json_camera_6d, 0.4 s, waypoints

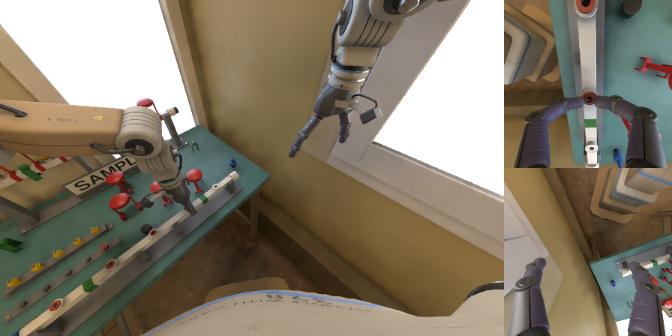R 166 -57 415, 0 66 75, -93 27 -24, 126, tips 0 -74 146, 0 74 147. L -209 130 546, 0 66 75, -72 -53 45, 12, tips 0 16 130, 0 -13 131. Base. Camera 587, 0 -66 -75
{"right": {"position": [0.166, -0.057, 0.415], "rotation": [0.361, 0.705, -0.610, -0.932, 0.270, -0.241], "gripper": 0.126, "thumb": [0.000, -0.074, 0.146], "index": [0.000, 0.074, 0.147]}, "left": {"position": [-0.209, 0.130, 0.546], "rotation": [-0.695, 0.541, -0.474, -0.719, -0.526, 0.454], "gripper": 0.012, "thumb": [0.000, 0.016, 0.130], "index": [0.000, -0.013, 0.131]}, "base": [0.000, 0.000, 0.000]}

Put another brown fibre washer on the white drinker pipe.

{"right": {"position": [0.166, -0.057, 0.415], "rotation": [0.362, 0.705, -0.610, -0.932, 0.270, -0.241], "gripper": 0.126, "thumb": [0.000, -0.074, 0.146], "index": [0.000, 0.074, 0.147]}, "left": {"position": [-0.208, 0.130, 0.549], "rotation": [-0.694, 0.542, -0.473, -0.720, -0.527, 0.453], "gripper": 0.017, "thumb": [0.000, 0.020, 0.130], "index": [0.000, -0.016, 0.131]}, "base": [0.000, 0.000, 0.000]}
